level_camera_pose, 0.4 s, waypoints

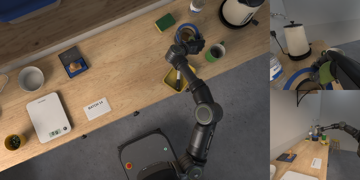R 318 1247 413, 14 67 73, 98 1 -20, 10, tips 14 37 113, 26 62 113, 6 64 114, -12 47 55, -26 46 51. Camera 1344, 1 99 11, 100 -1 0
R580812353514567573598501480010t500500500i500500500m500500500r500500500l500500500

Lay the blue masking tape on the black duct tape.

R580813353516567572597501477000t509526488i498489497m500491497l500499501
